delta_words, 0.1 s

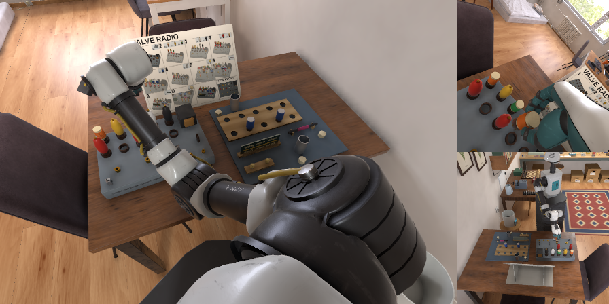R -279 474 504, 0 100 0, -65 0 76, 23, tips 15 26 124, 24 63 126, 7 63 125, -10 43 56, -22 42 51. Base. Head -49 53. Camera 698, 2 81 59, 100 -2 0

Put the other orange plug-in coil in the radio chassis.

R left 45 down 14 near 16 ccw 8 tipleft 1 close 15t502520494i498489496m500491496r500499500l501499500 B500500500 E500500
